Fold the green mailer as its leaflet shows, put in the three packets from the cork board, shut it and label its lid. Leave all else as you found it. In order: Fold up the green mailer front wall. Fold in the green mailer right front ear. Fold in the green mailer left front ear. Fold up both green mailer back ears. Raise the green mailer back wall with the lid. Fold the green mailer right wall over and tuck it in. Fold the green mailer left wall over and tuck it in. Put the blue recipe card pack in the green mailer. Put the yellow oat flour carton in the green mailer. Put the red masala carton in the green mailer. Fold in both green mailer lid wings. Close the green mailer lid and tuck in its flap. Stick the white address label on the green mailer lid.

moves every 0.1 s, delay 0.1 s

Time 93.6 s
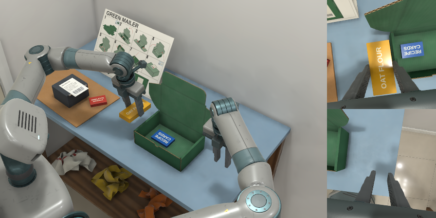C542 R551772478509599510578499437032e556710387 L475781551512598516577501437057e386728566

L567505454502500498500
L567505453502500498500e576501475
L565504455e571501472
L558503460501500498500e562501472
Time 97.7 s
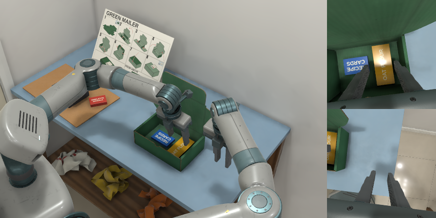C542 R551772478509599510578500437032e556709387 L514790525516597519577500437066e429732552

L430487546498500501500e427494529
L428489546498500502500e425497525
L429489545498500502500e424497520
L429489545498500502500e423498514
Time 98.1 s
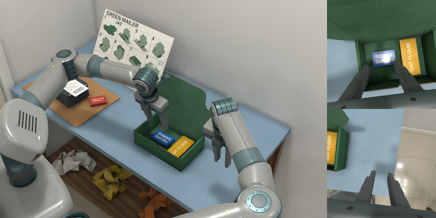C542 R551772478509599510578499437032e556709387 L489784542515597517578499437066e398729564

L429489545498501502500e424498509
L431491548498505503500e426497504
L434492551498511504500
L437495554497520506500
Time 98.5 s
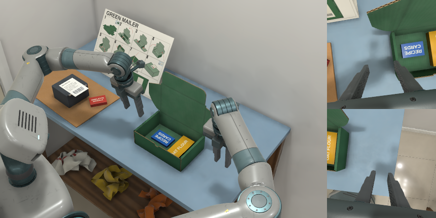C542 R551772478509599510578499437032e556709387 L468781556513598515576499435066e378728566

L439497557496526507508
L440499558496530508500
L442501559496531507500
L445510556497529506500e472502495
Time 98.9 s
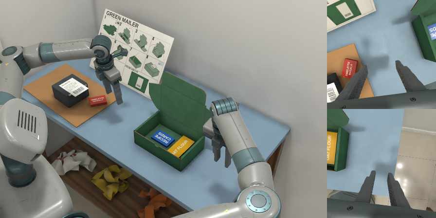C542 R551772478509599510578499437032e556709387 L444780578508599506552501415074e354728564

L449522552497525506500e478504495
L461534539499516504500
L474538526
L487529513501503501500
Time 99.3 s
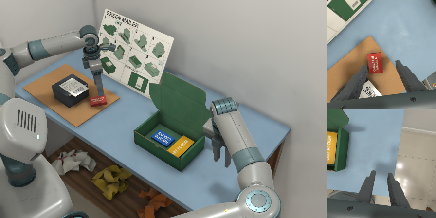C542 R551772478509599510578499437032e556709387 L429787594504600500529499404074e347730563

hold
hold
hold
hold
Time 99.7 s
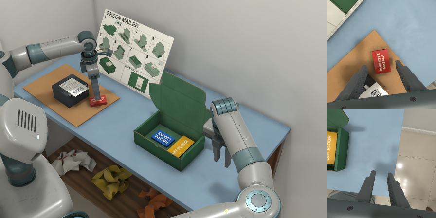C542 R551772478509599510578499437032e556709387 L426794597503600501527500404074e346732562

hold
hold
L501498498
hold
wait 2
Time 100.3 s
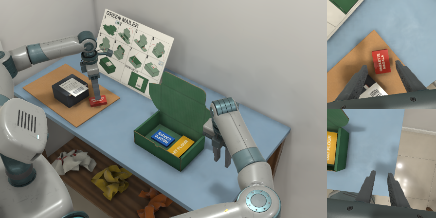C542 R551772478509599510578499437032e556709387 L426794597503600501527500404074e346732562

hold
L500511499500499500500
L499523499
L499531499
L499530499
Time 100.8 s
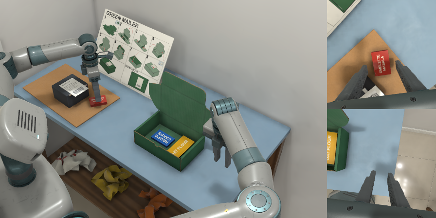C542 R551772478509599510578499437032e556709387 L426800597503600501528500404074e346734562

L500523499
L500515499501500500497
hold
L500502498500500500497
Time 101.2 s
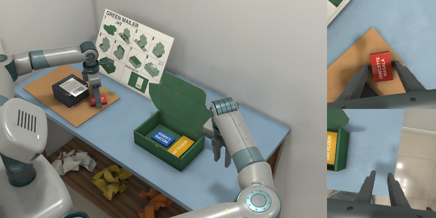C542 R551772478509599510578499437032e556709387 L426807597503600501528500404071e346736562

hold
L500499499500500500497
L500498499
L500498499500500500497
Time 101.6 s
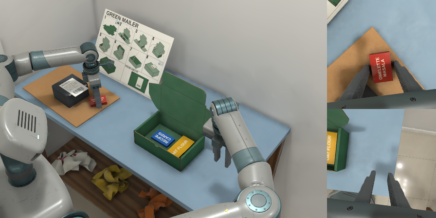C542 R551772478509599510578499437032e556709387 L426807597503600501528500404065e346736562

hold
L500498499500500500497
hold
L500498499500500500497
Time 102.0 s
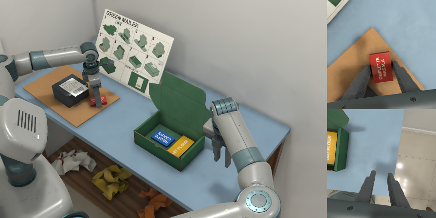C542 R551772478509599510578499437032e556709387 L426807597503600501528500404059e346736562

hold
L500499499501500500497
hold
L499499498500500500497
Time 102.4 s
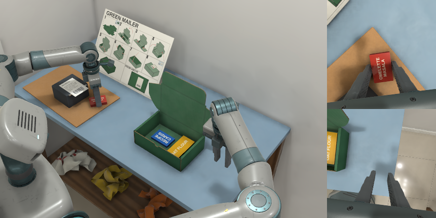C542 R551772478509599510578499437032e556709387 L426807597503600501528500404053e346736562

hold
L499498499500500500497
hold
L500497499
L500492499
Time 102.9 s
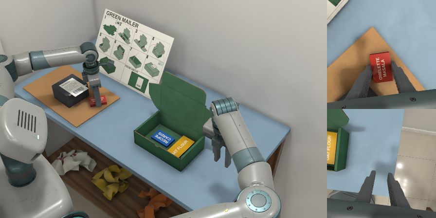C542 R551772478509599510578499437032e556709387 L426807597503600501528500404049e346736562

L500482499
L500462499
L501443497500499499500e503483502
L509432489501496499500e507479503
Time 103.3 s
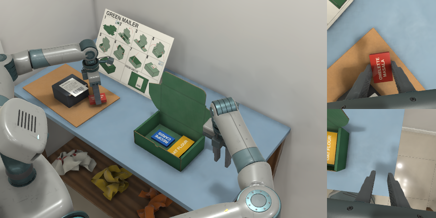C542 R551772478509599510578499437032e556709387 L426800597503600501528500404049e346733562

L519433478501491498500e514481504
L535453462502484497500e519487505
L547475450503478495500e525492506
L554492441504474495500e533499508
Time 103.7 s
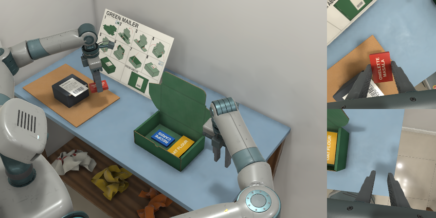C542 R551772478509599510578499437032e556709387 L434780589506600504540501408049e350727563

L556499439504472494500e541502508
L558502438503472494500e548503508
L559502440503473493500e558501506
L562503442501480496500e569499504
